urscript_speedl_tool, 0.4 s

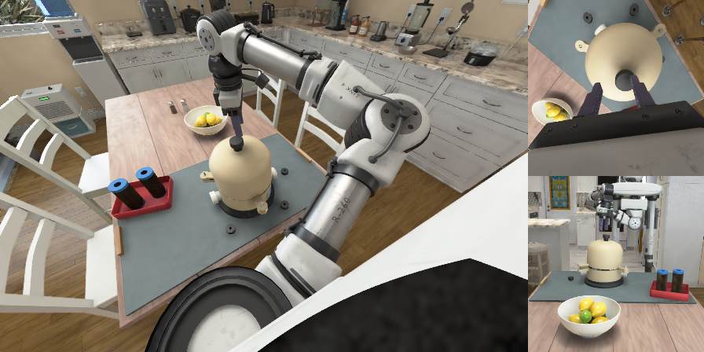R -75 303 463, 8 100 6, 3 6 -100, 51. Base. Head -27 49. Camera 652, 0 75 66, 100 0 0

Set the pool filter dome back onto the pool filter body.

speedl(in_tool([0.034, -0.052, 0.009, -0.09, 0.08, 0.71]), a=5)
rq_move(228)
set_base([0.000, 0.000, 0.000])
set_head([0.00, 0.00])
